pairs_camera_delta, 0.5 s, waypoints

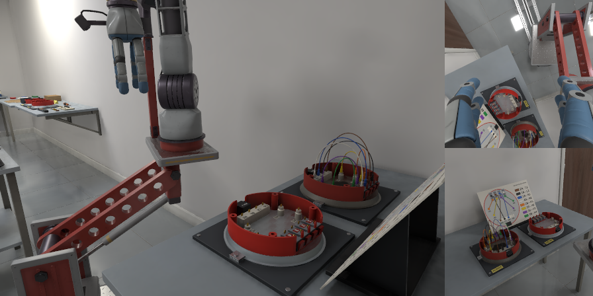R -197 -136 628, 2 96 27, -36 -25 90, 126, tips 18 -74 147, 18 74 147, -18 74 147, -18 -74 147. Base. Camera 414, -2 -96 -27

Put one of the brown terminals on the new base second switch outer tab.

position x=+28 y=-1 z=-3 rotation rx=+0.3 ry=-7.4 rz=-2.7 grip=-6 thumb thumb_x=+0 thumb_y=+7 thumb_z=+0 index index_x=+0 index_y=-7 index_z=+0 middle middle_x=+0 middle_y=-7 middle_z=+0 ring ring_x=+0 ring_y=+7 ring_z=+0 | base forward=+0 left=+0 turn_left=+0.0
